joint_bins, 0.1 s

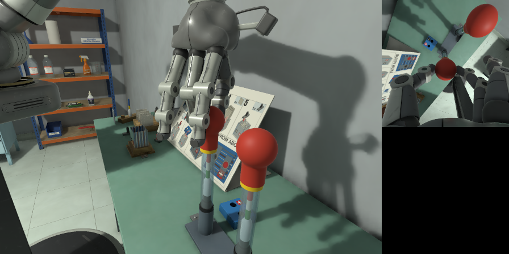R joints 43 43 -57 87 16 78 51, 156 -612 280, -2 -8 -100, -100 -2 2, 42, tips 0 -33 174, 30 95 176, 0 33 177, -30 95 176. Torso joints 781. Base. Camera -170 -787 400, 77 52 -37, 56 -83 1

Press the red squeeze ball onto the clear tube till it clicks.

128 127 127 128 127 129 128 45 128 128 128 128 128 128 128 128 128 128 128 128 128 128 128 128
